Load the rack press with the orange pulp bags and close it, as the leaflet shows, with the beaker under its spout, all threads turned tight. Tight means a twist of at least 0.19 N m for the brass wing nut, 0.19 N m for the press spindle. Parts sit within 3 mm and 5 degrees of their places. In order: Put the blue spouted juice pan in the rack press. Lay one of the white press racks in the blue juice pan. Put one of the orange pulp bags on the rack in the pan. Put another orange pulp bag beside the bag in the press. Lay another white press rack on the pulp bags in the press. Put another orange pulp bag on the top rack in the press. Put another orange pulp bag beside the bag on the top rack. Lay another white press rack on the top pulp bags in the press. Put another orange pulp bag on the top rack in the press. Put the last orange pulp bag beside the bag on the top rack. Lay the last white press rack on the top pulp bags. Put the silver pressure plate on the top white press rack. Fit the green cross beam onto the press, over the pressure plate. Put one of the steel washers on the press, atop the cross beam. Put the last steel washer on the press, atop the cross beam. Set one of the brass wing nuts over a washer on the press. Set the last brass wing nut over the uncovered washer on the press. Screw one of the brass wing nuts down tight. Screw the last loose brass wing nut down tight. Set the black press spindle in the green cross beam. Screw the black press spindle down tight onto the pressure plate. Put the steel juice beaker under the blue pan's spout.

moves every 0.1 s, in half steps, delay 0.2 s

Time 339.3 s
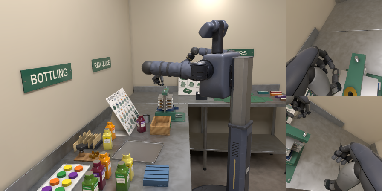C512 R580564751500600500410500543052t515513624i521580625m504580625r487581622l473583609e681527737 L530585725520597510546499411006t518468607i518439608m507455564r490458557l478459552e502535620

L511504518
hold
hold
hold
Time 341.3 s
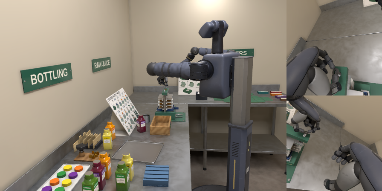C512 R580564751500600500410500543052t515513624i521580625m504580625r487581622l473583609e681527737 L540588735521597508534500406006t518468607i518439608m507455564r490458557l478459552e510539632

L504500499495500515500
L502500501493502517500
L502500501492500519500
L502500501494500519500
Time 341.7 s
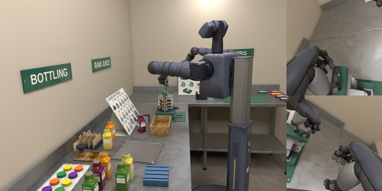C512 R580564751500600500410500543052t515513624i521580625m504580625r487581622l473583609e681527737 L540588735513599505534500406006t518468607i518439608m507455564r490458557l478459552e512537633

L502502501495500517500
Lm500500501e508504509
L500500500499500504500r500500501
Lt500498499i500503498l500500501
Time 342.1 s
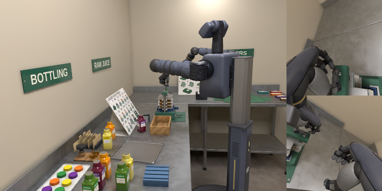C512 R580564751500600500410500543052t515513624i521580625m504580625r487581622l473583609e681527737 L540589735500600500534500406006t518468607i518439608m507455564r490458557l478459552e516534637

Lt500499499m500501502r500501502
Ll501500502
Lm500501502r500501502
L501498498m500500502
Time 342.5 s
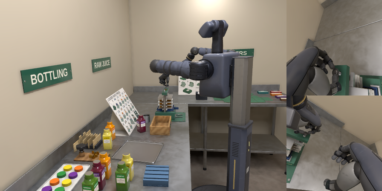C512 R580564751500600500410500543052t515513624i521580625m504580625r487581622l473583609e681527737 L540589735499600500534500406005t518468607i518439608m507456566r490458559l478459554e516535637

L501498498
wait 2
L500508500
L500518500e499524502
Re500506500 L500520500e496528501
L500514500e498524499
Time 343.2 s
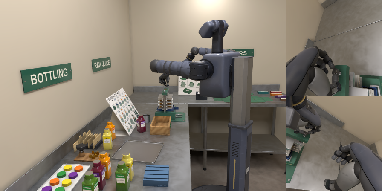C512 R580564751500600500410500543052t515513624i521580625m504580625r487581622l473583609e681527737 L540590735499600500534500406006t518468607i518439608m507456568r490459560l479459554e516536637

L500506500
hold
L501500498
hold
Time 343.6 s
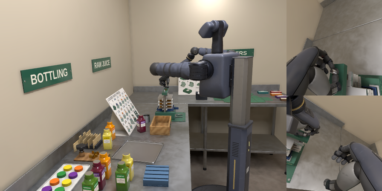C512 R580564751500600500410500543052t515513624i521580625m504580625r487581622l473583609e681527737 L540592735500600500534500406006t518468607i518439608m507456568r490459560l479459554e516540637

Li500502499
Lt500499500i500501500
Lt500501500i500499500
Lt500503501i500498500
Lt500504500i500496500
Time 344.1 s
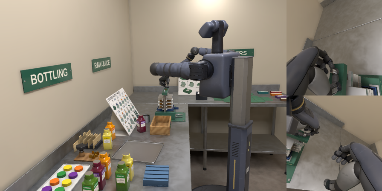C512 R580564751500600500410500543052t515513624i521580625m504580625r487581622l473583609e681527737 L540592735500600500534500406006t518468607i518439608m507456568r490459560l479459554e516540637

Lm500500503r500500502l500500502
Lm500500504l500502503
Lm500500505r500500503
L500498500l500501503
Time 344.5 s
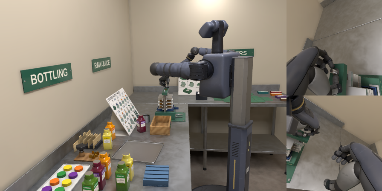C512 R580564751500600500410500543052t515513624i521580625m504580625r487581622l473583609e681527737 L540592735500600500534500406011t518472607i518436608m507456569r490459561l479459555e516540637

L500484500i500499500r500500502
L500466500m500500501r500500502
L501458498l501500501
L501460498
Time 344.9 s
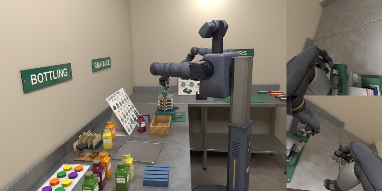C512 R580564751500600500410500543052t515513624i521580625m504580625r487581622l473583609e681527737 L540590735500600500534500406012t518472607i518435608m507456573r490459564l478461559e516538637

L500474500r500501501
L500490500
hold
hold
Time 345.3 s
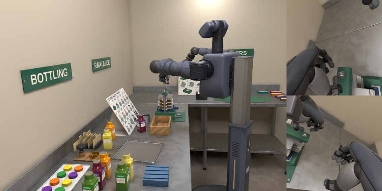C512 R580564751500600500410500543052t515513624i521580625m504580625r487581622l473583609e681527737 L540583735500600500534500406012t518472607i518434608m507456574r490459565l479461559e516535637

hold
Lt500502504i498496506
Lt500513513i497484515
Lt499526517i497469516
Lt499534513i499466509
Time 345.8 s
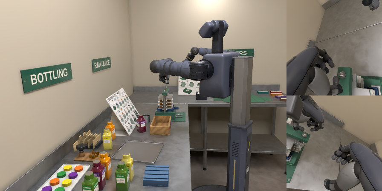C512 R580564751500600500410500543052t515513624i521580625m504580625r487581622l473583609e681527737 L540583735500600500534500406014t518473609i517432612m507456574r490460566l479461559e516535637

Lt500527504
Lt498514499
Lt498506498
hold
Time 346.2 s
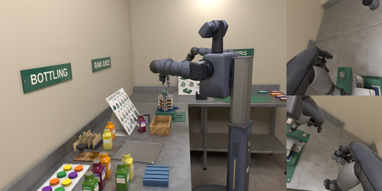C512 R580564751500600500410500543052t515513624i521580625m504580625r487581622l473583609e681527737 L540583735500600500534500406068t517509624i515396624m507456574r490460566l479461559e516535637

hold
hold
Li500498499
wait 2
Li500497499
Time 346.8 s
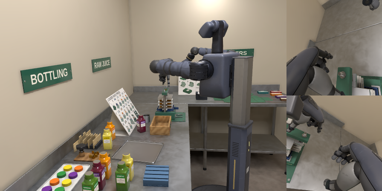C512 R580564751500600500410500543052t515513624i521580625m504580625r487581622l473583609e681527737 L540583735500600500534500406071t515512623i515396624m507456574r490460566l479461559e516535637

hold
hold
hold
hold
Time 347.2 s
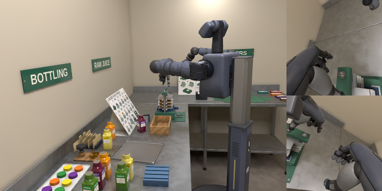C512 R580564751500600500410500543052t515513624i521580625m504580625r487581622l473583609e681527737 L540583735500600500534500406071t515512623i515396624m507456574r490460566l479461559e516535637

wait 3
L478488462t500486501i500508501
L459476423t500483501i500512501e440478429
L448472405t500484501i500512501
L448474403t500487500
L450476403t500486500i500508499
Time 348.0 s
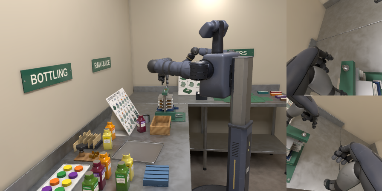C512 R580564752500600500410500543052t515513624i521580625m504580625r487581622l473583609e681528737 L536581728499600500534500406057t515501624i515403626m507456574r490460566l479461559e509533630

L449482405498498499500t500487500i500510499
L451486406498490499500t500489500i500510500e460488404
L450490403498482499500t500491500i500512500
L451494401498474499500t500493500i500512500
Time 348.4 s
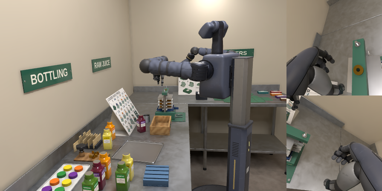C512 R580564751500600500410500543052t515513624i521580625m504580625r487581622l473583609e681528737 L525576707499600501535501406035t515485624i515415625m507456574r490460566l479461559e498532611

L451500401500466500500t500502500i500502500
L452506404500460500500t501496499i501506499m500500498r500500498l500500499
L454510404498460499500t500502500i500501500m499500500r500500501l500500501e492498422
L453516406498460499500t500496499i500506499m500500499r500500499l500500499e496500424
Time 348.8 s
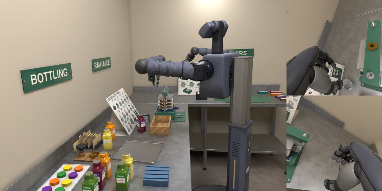C512 R580564751500600500410500543052t515513624i521580625m504580625r487581622l473583609e681528737 L513575684499600501554501416022t515478624i515426625m507456574r490460566l479461559e491531587

L451520406498458499500t500499500i500501500m500500501r500500501l500500501e499506422
L451526406498458499500i500502500e502510423
L453528406500460500500t500495499i500505499m500500499r500500498l500500498
L453528408500460500500t500501500i499500500m500500501r500500501l501500500
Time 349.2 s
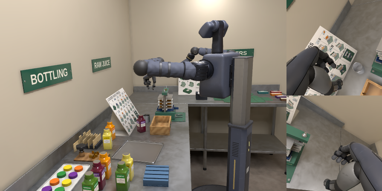C512 R580564751500600500410500543052t515513624i521580625m504580625r487581622l473583609e681528737 L503579663500600500577500437017t515476624i516430625m506456573r490460565l479461559e491532570

L450526410498460499500t500496500i500504500m500500499r500500499l500500499
L446526410498460499500t500502501i500499501m500500501r500500501l500500501
L443524412498460501500t500496500i500504500m500500499r500500499l500500499
L443520414499460502500t500502500i500498500m500500501r500500501l500500501e524504436
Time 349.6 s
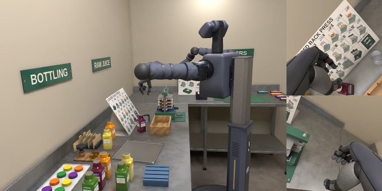C512 R580564751500600500410500543052t515513624i521580625m504580625r487581622l473583609e681528737 L492585644500600500593500462014t515473624i515433625m507456573r490460565l479461559e494536553

L441518413500458500500t500502500
L438514414500460500500
L438514414498462499500
L436512416498462499500
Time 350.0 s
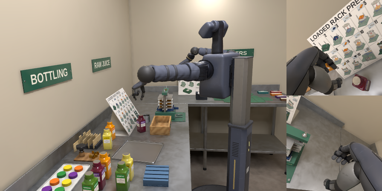C512 R580564751500600500410500543052t515513624i521580625m504580625r487581622l473583609e681528737 L479589625500600501600500492015t515475624i515432625m507456574r490460566l479461559e499538540

L434510415500460500500
L434510415499460502500
L436510416499460502500
L435508418500460500500
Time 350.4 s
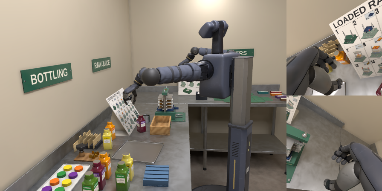C512 R580564751500600500410500543052t515513624i521580625m504580625r487581622l473583609e681528737 L465592606500600500598500521016t515475624i515431625m507456574r490460566l478461560e505540531

L433508417500460500500
L433510417498460501500
L433512417498460501500e501498496
L433514417500462500500e498496499
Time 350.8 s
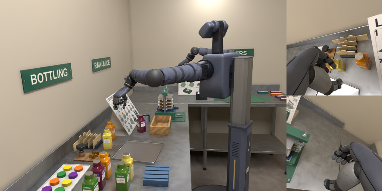C512 R580564751500600500410500543052t515513624i521580625m504580625r487581622l473583609e681528737 L451594588500600500587500549016t515475624i515431625m507456574r490460566l478461560e507540527

L433516417500466500500e498500501
L435520419499472502500e497502503
L437522420499480502500e496504505
L438530421499490502500e494504505
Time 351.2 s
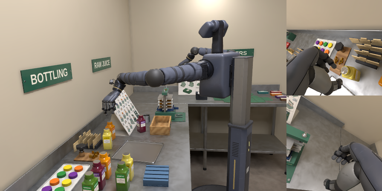C512 R580564751500600500410500543052t515513624i521580625m504580625r487581622l473583609e681528737 L436597570501600500571499571016t515475624i515431625m507456574r490460566l478461560e507540527

L440538421499496502500e494504505
L447552427
L455566436
L471582451
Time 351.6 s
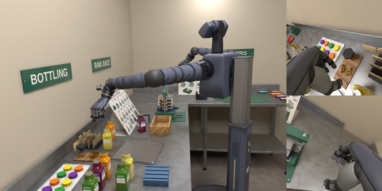C512 R580564751500600500410500543052t515513624i521580625m504580625r487581622l473583609e681528737 L424603555500600500565500576016t515475624i515431625m507456574r490460566l478461560e507541528

L488594469
L508602488
L520596502
L517560505
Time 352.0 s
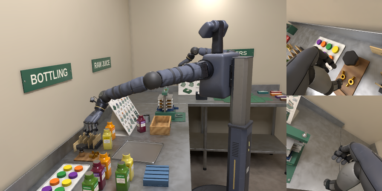C512 R580564751500600500410500543052t515513624i521580625m504580625r487581622l473583609e681528737 L418623544500600500565500576016t515475624i515431625m507456574r490460566l478461560e504546533

L508522502
hold
L500498500
L500502500
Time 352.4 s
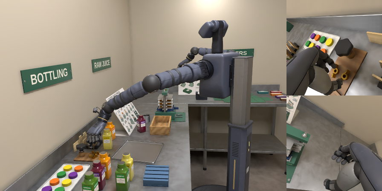C512 R580564751500600500410500543052t515513624i521580625m504580625r487581622l473583609e681528737 L420633544500600500565500576016t515475624i515431625m507456574r490460566l478461560e503548534

L498526501500504500500
L498550501501506498500
L499556502
L499546502
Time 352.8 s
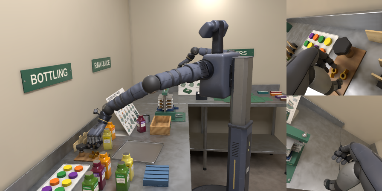C512 R580564751500600500410500543052t515513624i521580625m504580625r487581622l473583609e681528737 L420639544500600500567500574016t515475624i515431625m507456574r490460566l478461560e502550536

L500524500
L501506498
hold
Lt500496500i500503500
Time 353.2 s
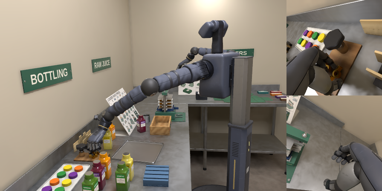C512 R580564751500600500410500543052t515513624i521580625m504580625r487581622l473583609e681528737 L420645544500600500567499574016t515475624i515431625m507456574r490460566l478461560e501553539

hold
Li500503500
Lt500497500i500504500
hold
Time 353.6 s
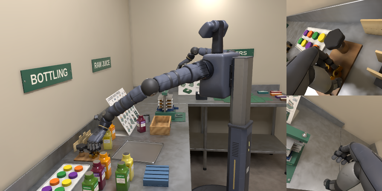C512 R580564751500600500410500543052t515513624i521580625m504580625r487581622l473583609e681528737 L420645544500600500567500574012t515472624i516433625m507456574r490460566l478461560e501553538

Lt500497500i500504500
Li500504500
Lt500497500i500504500
Lt500500501i500503500
Lt500497500i500504499
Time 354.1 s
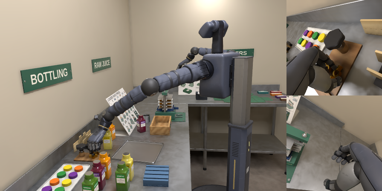C512 R580564751500600500410500543052t515513624i521580625m504580625r487581622l473583609e681528737 L420645544500600500567500574007t515469624i515437626m507456574r490460566l478461560e501553539

Lt500493498i501507498m500500498r500500497l501499498
Lt501489496i502510496m500500497
Lm500500497r500500497l501500497
Lt501488497i502511497m500500497r500500497l500500497
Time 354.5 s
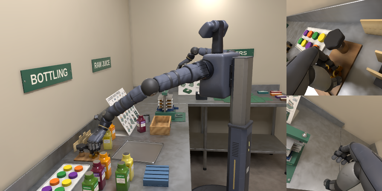C512 R580564751500600500410500543052t515513624i521580625m504580625r487581622l473583609e681528737 L420645544500600500567500574006t515468624i516439625m507456572r490460564l479460558e501553538

Lm500500497r500500497
Lm500500497r500500497l500500498
Lm500500497r500500497l501499498
hold
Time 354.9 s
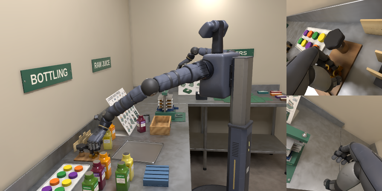C512 R580564751500600500410500543052t515513624i521580625m504580625r487581622l473583609e681528737 L420645544500600500567500574005t515468624i516439625m507456569r490460561l479460555e501553539

Lm500500497r500499497l500499498
hold
Lm500500497l500500498
L500502500e496492505
Lm500499498r499499499l500499499e496494505
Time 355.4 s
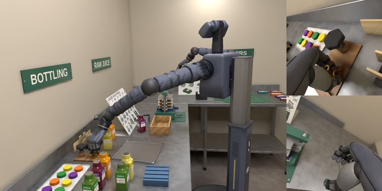C512 R580564751500600500410500543052t515513624i521580625m504580625r487581622l473583609e681528737 L420645544500600500567500574005t515468624i516439625m507456565r491459557l479459552e501553538

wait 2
Lr500498499
L500500500
L500488500
L500468500
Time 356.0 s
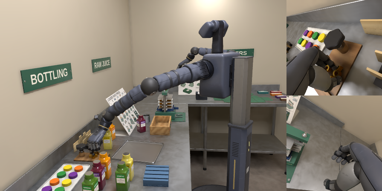C512 R580564751500600500410500543052t515513624i521580625m504580625r487581622l473583609e681527737 L420645544500600500567500574006t515468624i516439626m507455563r490458556l478458551e501552539

L499436502
L501410504
L501394509
L504392516
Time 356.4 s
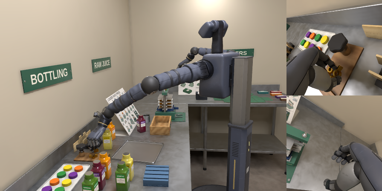C512 R579564751500600500410500543052t515513624i521580625m504580625r487581622l473583609e681527737 L420635545500600500567500574006t515468624i516439626m507455563r490457556l478458551e503548534

L508394528
L512402541
L522414559
L530426572
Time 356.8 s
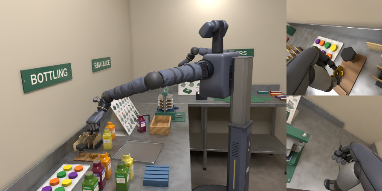C512 R580564751500600500410500543052t515513624i521580625m504580625r487581622l473583609e681527737 L421615548500600500567500574006t515468624i516439626m507455563r490457556l478458551e506543529

L539440583500504500500
L547452587500508500500
L553460587503522503500
L557466588505536504500
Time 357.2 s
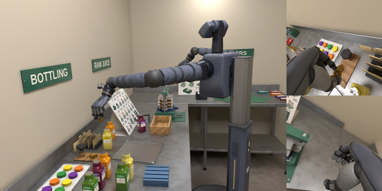C512 R580564751500600500410500543052t515513624i521580625m504580625r487581622l473583609e681527737 L429597565500600500569500573006t515468624i516439626m507455563r490457556l478458551e506541529

Re498500499 L562470586505542504500e510490486
L564470586508542502500t502489496e507490490
L564472586508542502500e506494494
L564476584508542502500
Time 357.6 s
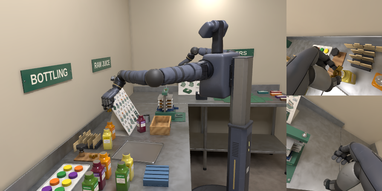C512 R580564751500600500410500543052t515513624i521580625m504580625r487581622l473583609e681527737 L439591582497600503583501556006t515468624i516439626m507455563r490457556l478458551e507539527

L564476584508542500500
L566476585508542500500
L566478585510542501500
L566480585510544501500
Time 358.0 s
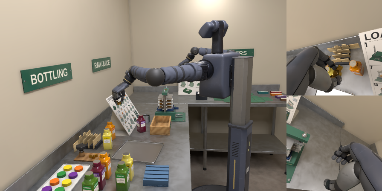C512 R580564751500600500410500543052t515513624i521580625m504580625r487581622l473583609e681527737 L455584603497599510597500524006t516468624i516439626m507455563r490457556l478458551e507538527

L566484587509544499500
L566486587507542498500e481490528
L564488586509540499500e479486533
L564490586509540499500
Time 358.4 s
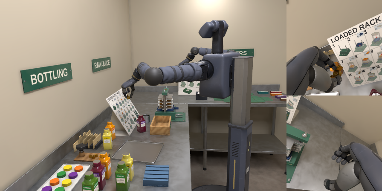C512 R580564751500600500410500543052t515513624i521580625m504580625r487581622l473583609e681527737 L468581619501599516600500496006t516468624i516439626m507455563r490457556l478458551e505538530

L566494587507540496500
L567496587507542496500
L566498587507542496500
L566500585507542496500
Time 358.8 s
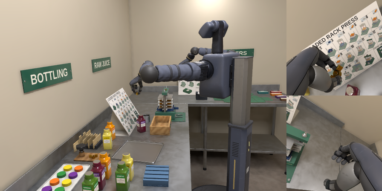C512 R580564751500600500410500543052t515513624i521580625m504580625r487581622l473583609e681527737 L484579640509598520593499463006t516468624i516439626m507455563r490457556l478458551e499536541

L566502585507542496500e477498562
L568504586508542494500e478498564
L568504586508540494500e480500571
L570506584506540494500e482506574
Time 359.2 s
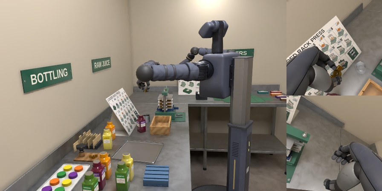C512 R580564751500600500410500543052t515513624i521580625m504580625r487581622l473583609e681527737 L499579659518596521577500436005t516468624i516439626m507455563r490457556l478458551e493536555

L571506582506540494500e486508579
L572508580506540494500e491506583
L574508579504540493500
L571506574504538493500
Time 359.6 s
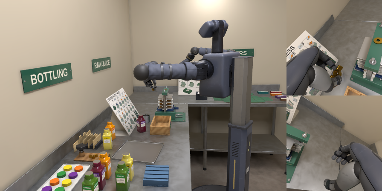C512 R580564751500600500410500543052t515513624i521580625m504580625r487581622l473583609e681527737 L513580675527595518557499418005t516468624i516439626m507455563r490457556l478458551e491536568

L545502545504524495500
L517502513
L501498498
hold
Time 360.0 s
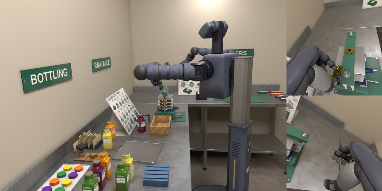C512 R580564752500600500410500543052t515513624i521580625m504580625r487581622l473583609e681528737 L527581689536593512534499406005t516468624i516439626m507455563r490457556l478458551e490539584

hold
hold
L505502504499500502500
L511504504499500504500
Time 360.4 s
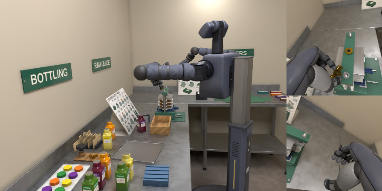C512 R580563751500600500410500543052t515513624i521580625m504580625r487581622l473583609e681528737 L527581689536593513534500406005t516468624i516439626m507455563r490457556l478458551e490539584

L516506503498500506500
L516506503498500506500
L511506504
L509506505
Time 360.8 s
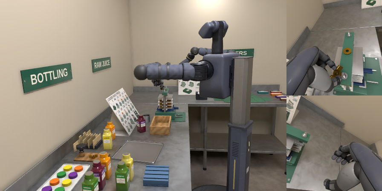C512 R580564751500600500410500543052t515513624i521580625m504580625r487581622l473583609e681528737 L529582690533594512534500406005t516468624i516439626m507455563r490457556l478458551e491538586

L506506502
L504504501499500502500
L504500501498500506500
L506498502496500511500
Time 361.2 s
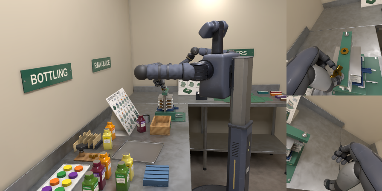C512 R580564751500600500410500543052t515513624i521580625m504580625r487581622l473583609e681528737 L531584690532594511534500406005t516468624i516439626m507455563r490457556l478458551e491539588

L508500502494500519500
L510500503491500524500
L508500502490500526500e509468538
L505500504490500526500e510466536
